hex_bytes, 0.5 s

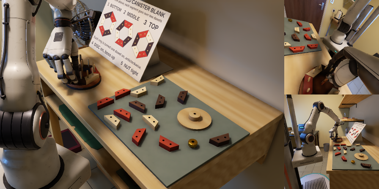R -257 615 993, 18 98 -4, -19 0 -98, 21, tips 21 44 176, 34 86 178, 8 88 177, -14 61 79, -31 60 72. Base. Camera 661, 1 57 82, 100 -2 0

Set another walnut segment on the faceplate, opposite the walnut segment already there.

8327FA6E1800800800CB27EE72783380E88381A7FB87881A800800800800800800800800800
